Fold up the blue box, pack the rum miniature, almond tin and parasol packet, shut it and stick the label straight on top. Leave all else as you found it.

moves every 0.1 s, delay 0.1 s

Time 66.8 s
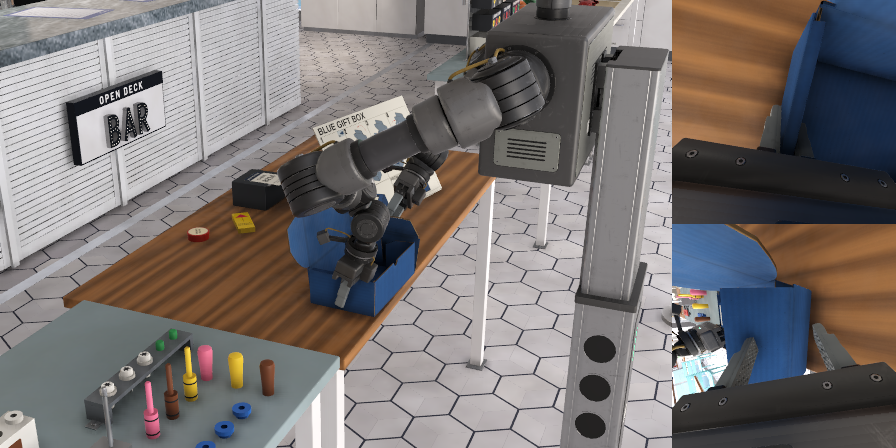C523 R528708742447566447510567574070e599627820 L503727685472595514544500590009e489637628

R495508471504501498500
R504507476508503496497
R504507485512505494500
R500509492515505492496
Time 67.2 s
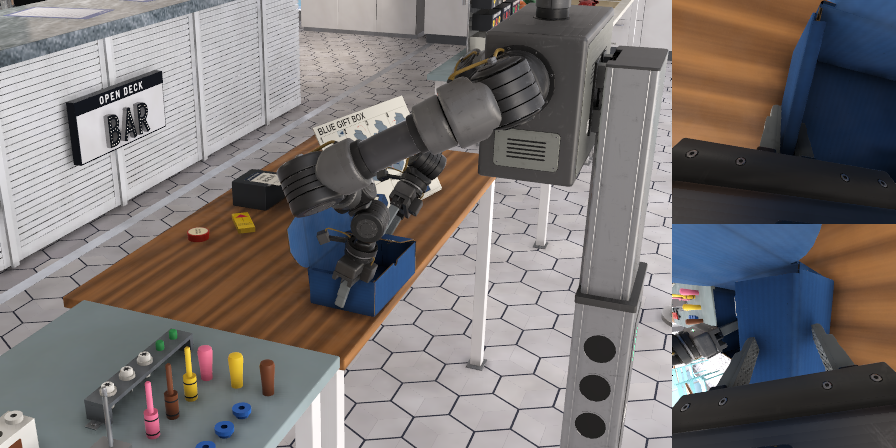C523 R528711733449574456516558580067e590631815 L503727685472595514544500590009e489637628

R497510498516506492500
R496510500517506492492
R497511502517507491500
R497511501517507491490
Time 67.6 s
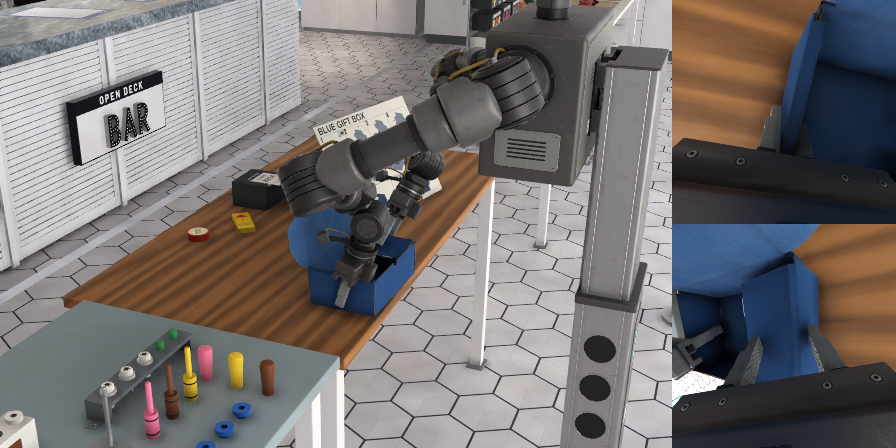C523 R528714732455587479529536589056e573628806 L503727685472595514544500590009e489637628

R497512503518507491500e445491456
R497512503517506492490e450494450
R497513505517507492500
R498515504514506493495
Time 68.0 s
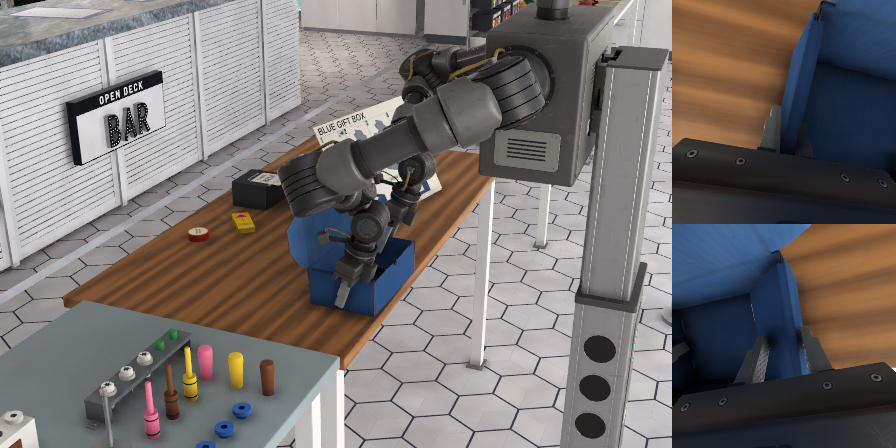C523 R528718734466594506540509591039e552626787 L503727685472595513543500590009e489637628

R498521504509504496500
R500525503503502498490
R502519506
R502510506499501500490
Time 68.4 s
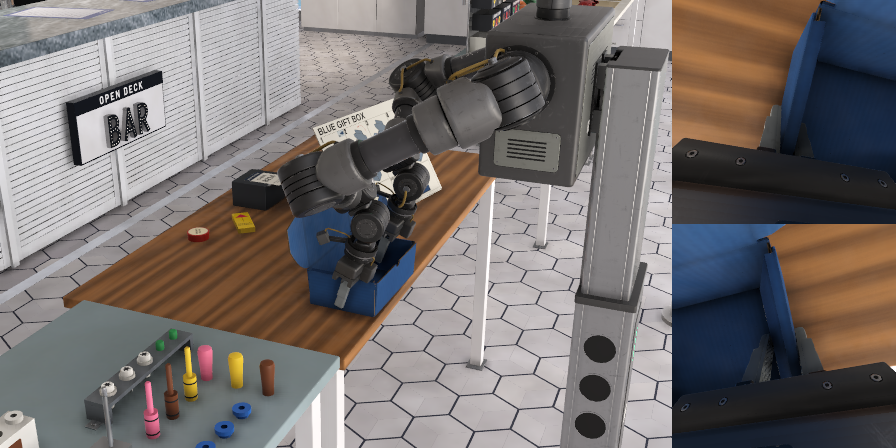C523 R528725736470594515543500590026e550630780 L503727684471595513543500590009e489637628

R502504507500500500490 L499505502
R502502506500500500490
hold
R500502502500501500497
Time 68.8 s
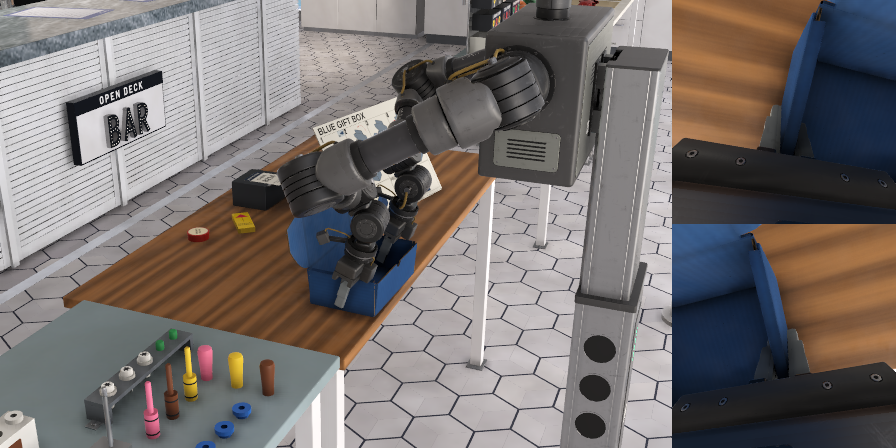C523 R529726737469594515543500590009e551630783 L503727685472595513544500590009e489637628

hold
R499503502
R499508502
R499514502
R499519502
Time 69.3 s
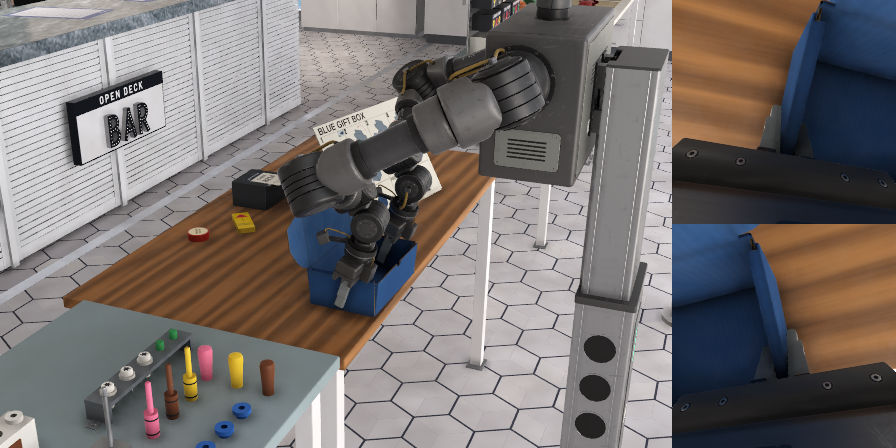C523 R529726738469594515544500590009e552631783 L503727685472595513544500590009e489637628

R500521502
R499520502
hold
hold
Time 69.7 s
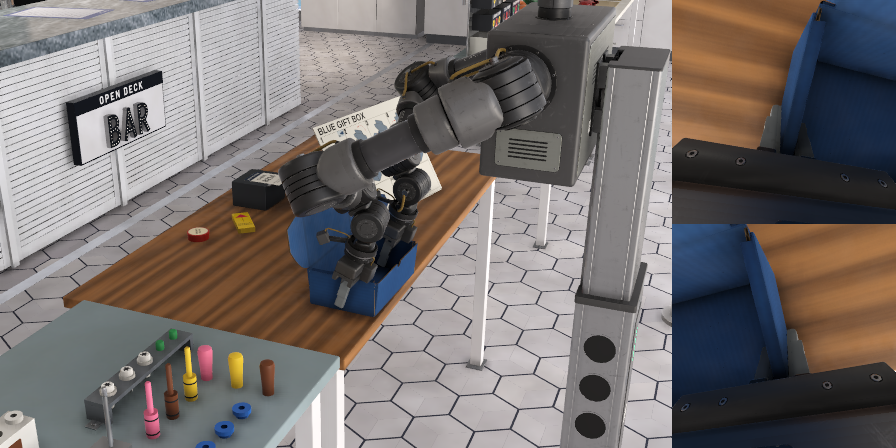C523 R529728737472595514544500590010e553632783 L503727685472595513544500590009e489637628

hold
R497516503502500504504
hold
hold
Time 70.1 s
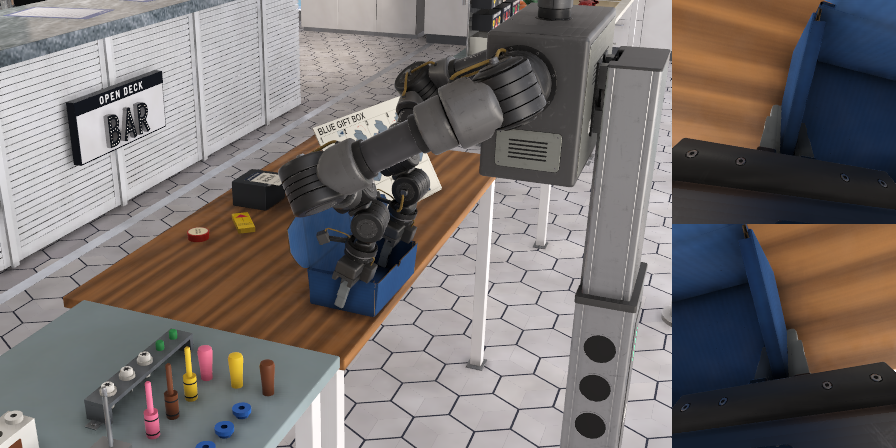C523 R529728737473595514544500590011e552632783 L503727685472595513544500590009e489637628

hold
hold
hold
R496515505 L499505502502500503510
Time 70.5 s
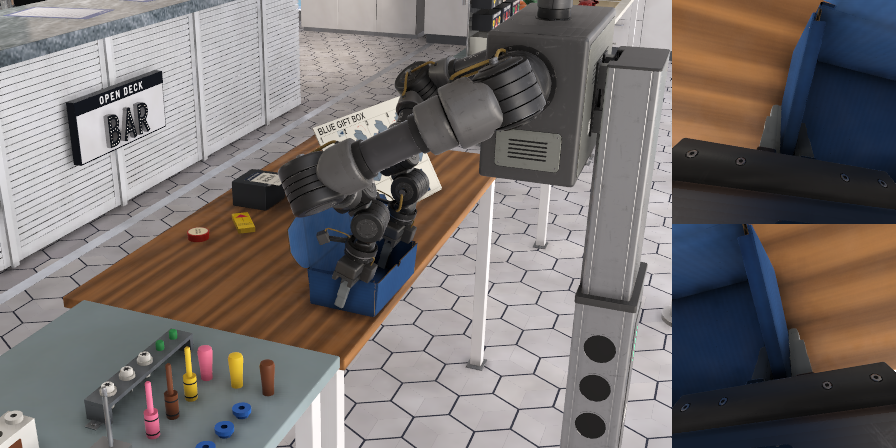C523 R530729737474596512543501590013e553632784 L503728685472595513544500590009e489637628

L499505502502500503507
hold
hold
R496513505504501506503 L499504501
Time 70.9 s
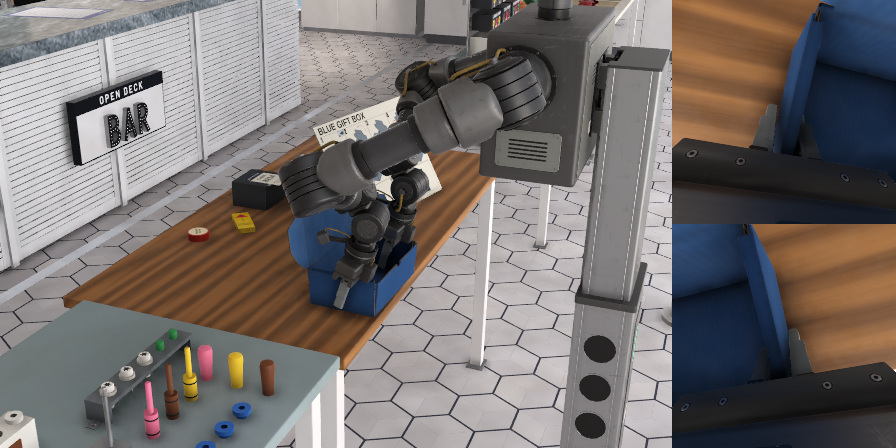C523 R530729737474596512543501590013e553631784 L503727685471595514544499590016e489637628

R496502505 L499500501
R496492505 L499496501
R496492504 L499496501
hold
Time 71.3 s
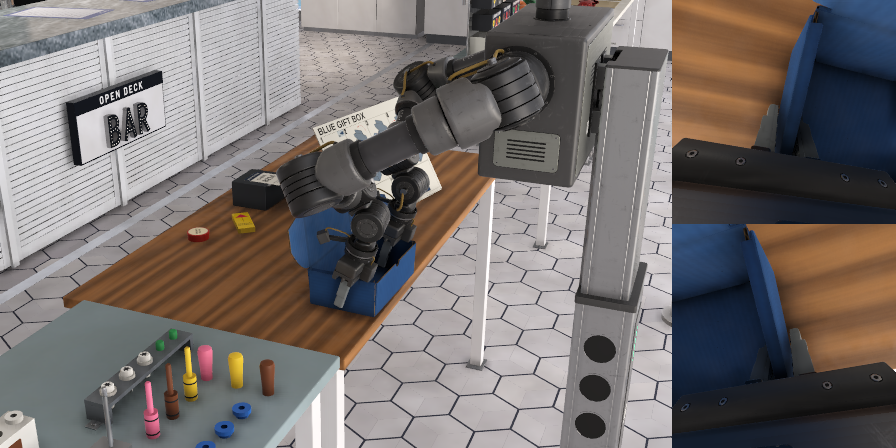C523 R529727738472595513544500590016e552631783 L503726685471594515544499590016e489637628

hold
hold
R500500501
R500500501500500500483 L499501500500500500492
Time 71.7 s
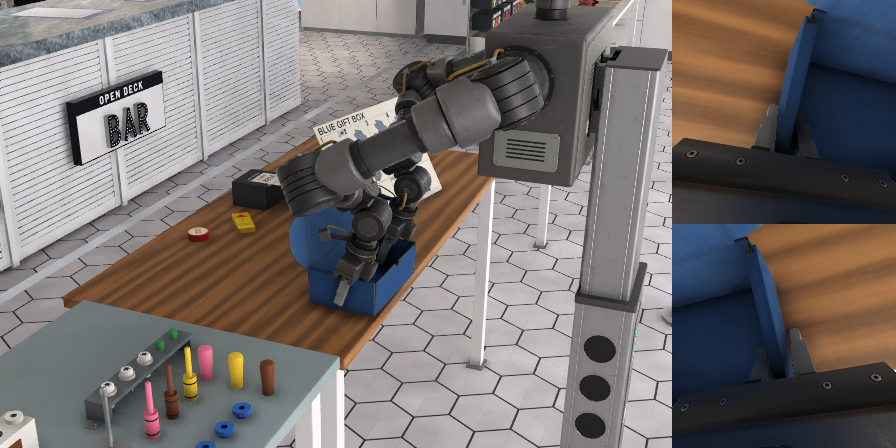C523 R529726738469594515544500590017e552631783 L503726685469594515543500590016e489637628

L500500500500500500492
L500500500500500500487
hold
R495501500500499500500 L498500499500499500500
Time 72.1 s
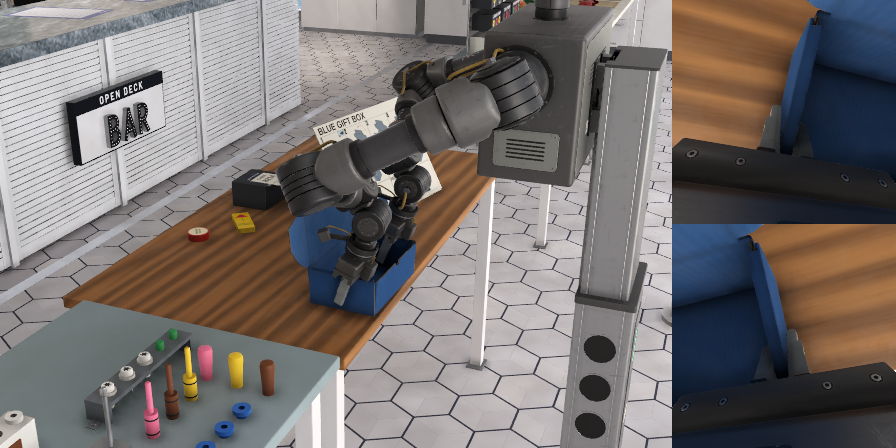C523 R529726738469594515544500590009e552631783 L503726685470594515544500590009e489637628

R478501498500494500500e494492497 L489500494500494500500
R460500497500490500500 L480499489500490500500
R450500496500488500500 L474499487500488500500
R449500495500488500500 L474500487500487500500
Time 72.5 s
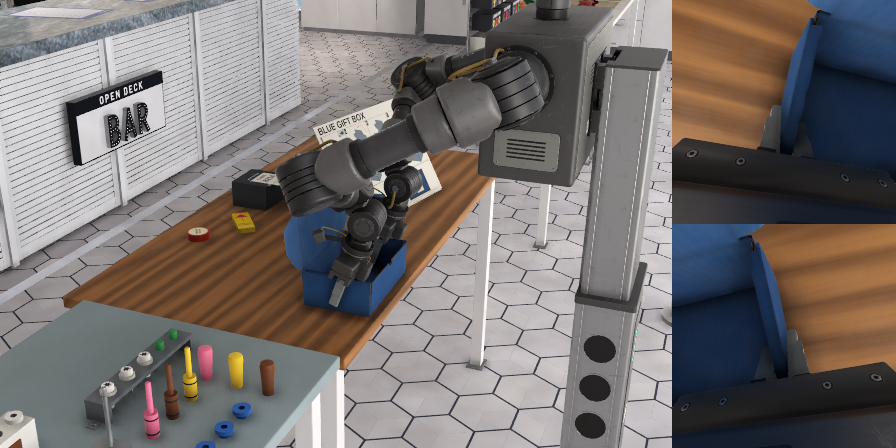C523 R517726737468594511534500594009e549627782 L497726682468594511534500594009e488635625

R449500495500488500500 L475500488501487501500
R450500495500488500500 L476500488500487501500
R451500494500488500500 L475499490500488501500
R450500493500488500500 L475499490500488500500
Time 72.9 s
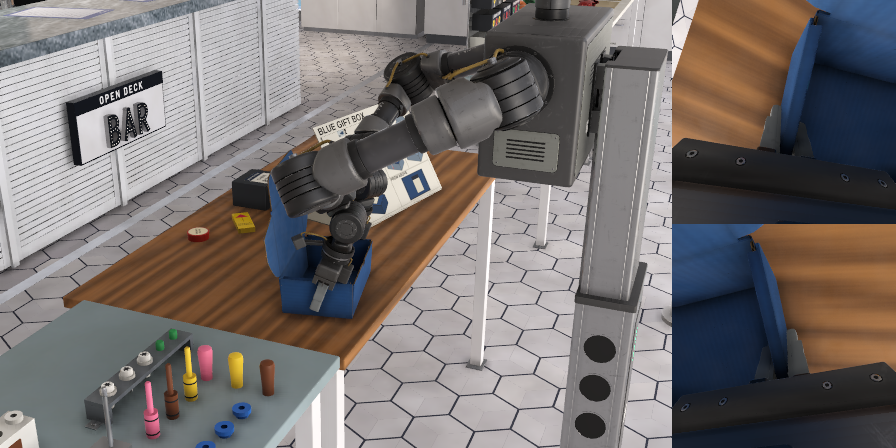C523 R496726735467594505516500599009e544624775 L487726677467594505516500599009e487634621

R450500492501488501500 L475499490500487501500
R450501492501488501500 L476500490500487501500
R451501492500488500500 L476500491500488500500
R456501493500490500500 L479499493500489500500
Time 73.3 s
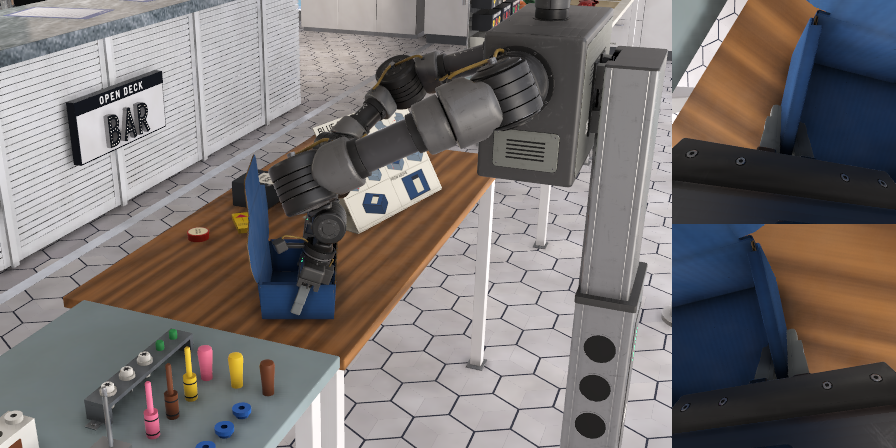C523 R475726732467594499497500600009e538624759 L476726673466594499497500600009e486633620

R473501496501494501500 L487499496500493500500
R490501499
hold
hold
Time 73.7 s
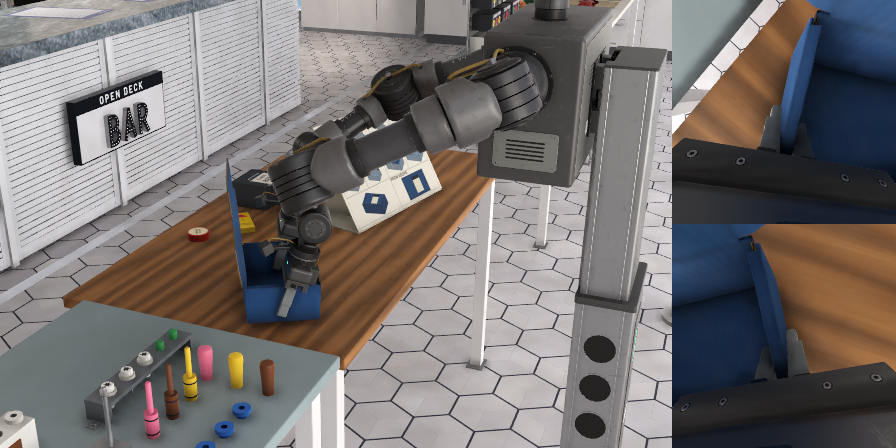C523 R465726730467594496489500599009e537626750 L471726671466594496489501599009e486632620

L501500500
L500500499501500500500
hold
R500501501
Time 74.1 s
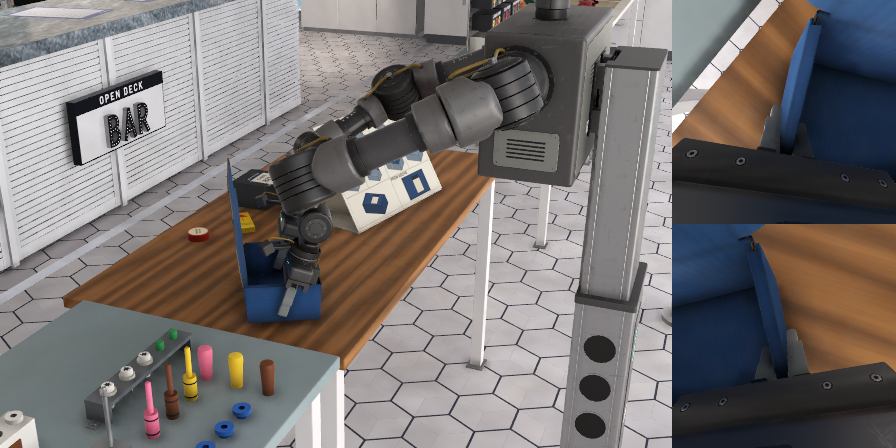C523 R465726730467594496489500599009e537626750 L471726672466594496489501599009e486632620

hold
hold
R500501502500500500510 L501500500501500500510
R500501502500500500509 L500500500501500500509
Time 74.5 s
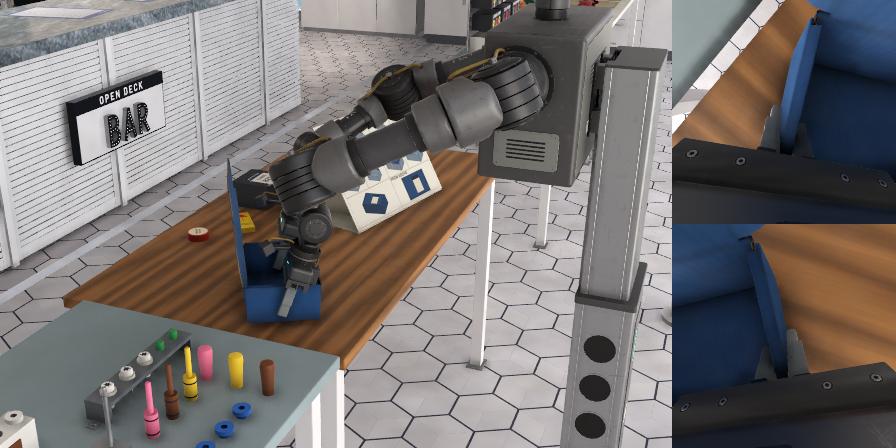C523 R465726730467594496489500599009e537626751 L471726671466594496489501599009e486633620

hold
hold
hold
hold
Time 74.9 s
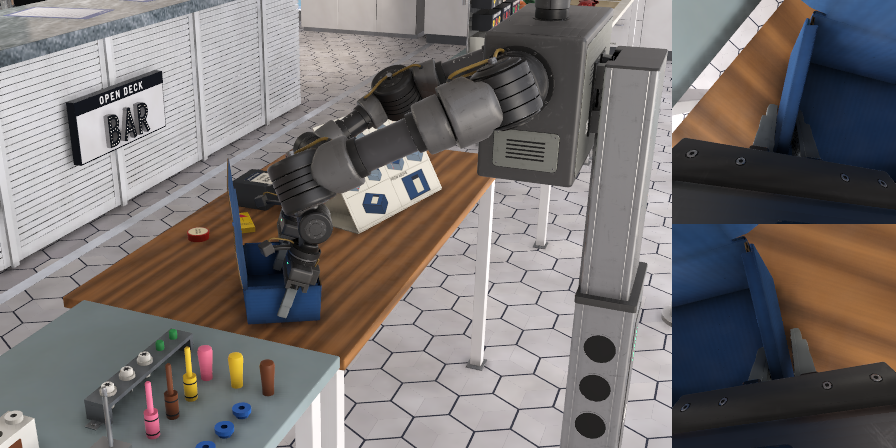C523 R465726730467594496489500599018e537626751 L471726672466594497489500599018e486632619

R500494498501500501512 L500494501500500500512e498494504
R501482495 L500483504
R501467495500500500525 L501467506500500500520e491476508
R503453498499500499500e494461523 L503452504e485457508
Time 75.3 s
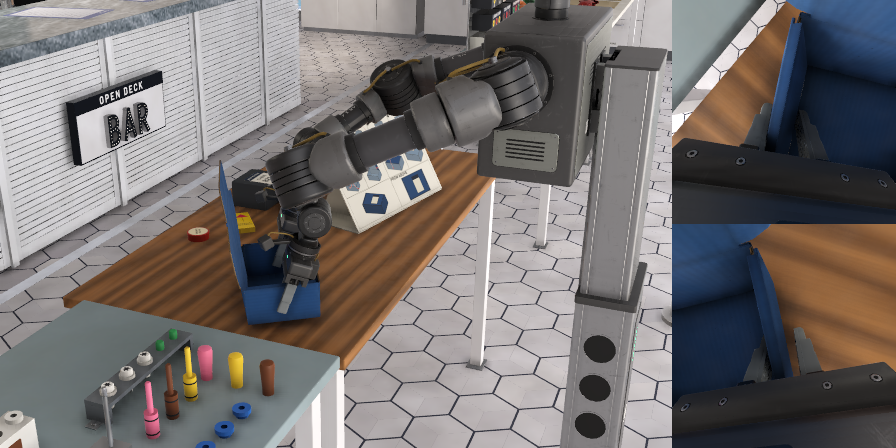C523 R465720729466594497489500599040e536621754 L471719673466594497489499599043e484627621

R509448507497499499507 L510447497503501500505e483444501
R520454521494498498500 L523453485506502499500e487447486
R529462531490497496500 L535462475509503498500e492457470
R534467536489496496500 L541467471510504498500e496472459
